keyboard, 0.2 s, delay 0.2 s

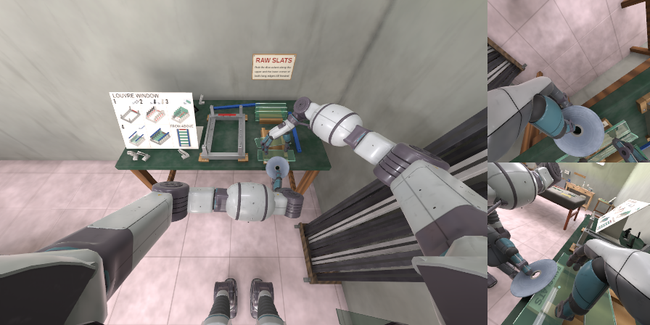R 175 679 572, 0 98 -21, -99 -3 -11, 88, tips 21 2 153, 34 111 155, 9 110 153. L 181 742 453, 7 7 99, 2 -100 7, 3, tips 20 -43 154, 33 -68 155, 8 -63 154. Base. Head 0 54. Camera 728, 0 81 58, 100 0 0

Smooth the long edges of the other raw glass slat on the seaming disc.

R> x3 L> d2 f1 x3 thumb -2 -1 0
